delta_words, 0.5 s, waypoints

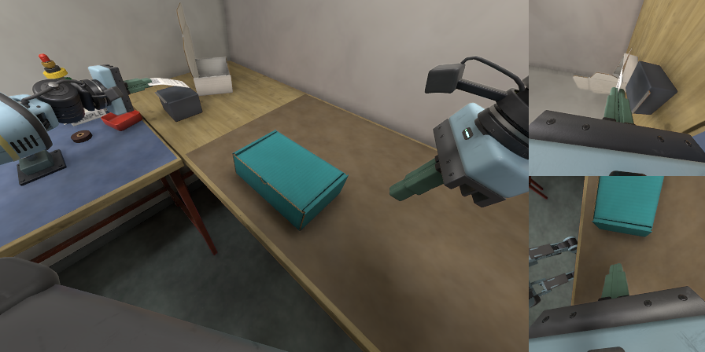R 207 234 178, -31 94 14, 42 0 91, 0. L -349 245 588, 51 15 85, -7 99 -13, 0. Base. Head 13 48. Camera 396, 0 75 66, 100 0 0

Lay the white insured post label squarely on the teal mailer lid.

R right 0 L right 122 down 1 near 76 cw 36 tipleft 1 B500500500 E500500
